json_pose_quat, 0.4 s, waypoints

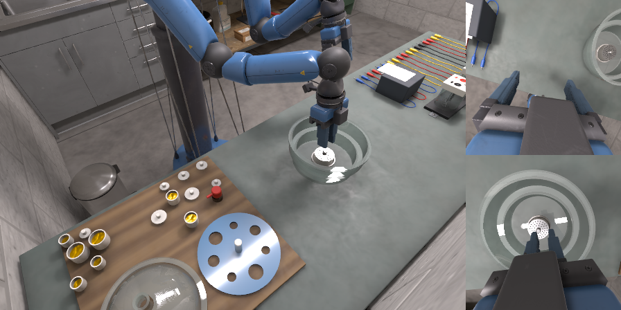R 640 -52 108, 17 -2 -99, -14 -99 0, 22. L 508 210 184, 39 0 -92, 0 -100 0, 94. Base. Camera 850 -601 663, -49 44 -75, 71 70 -5
{"right": {"position": [0.640, -0.052, 0.108], "rotation": [0.005, 0.994, -0.069, 0.085], "gripper": 0.022}, "left": {"position": [0.508, 0.210, 0.184], "rotation": [0.000, -0.980, 0.000, -0.199], "gripper": 0.094}, "base": [0.000, 0.000, 0.000]}

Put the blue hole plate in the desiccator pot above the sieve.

{"right": {"position": [0.643, -0.145, 0.145], "rotation": [0.019, 0.977, -0.197, 0.084], "gripper": 0.046}, "left": {"position": [0.508, 0.209, 0.184]}}
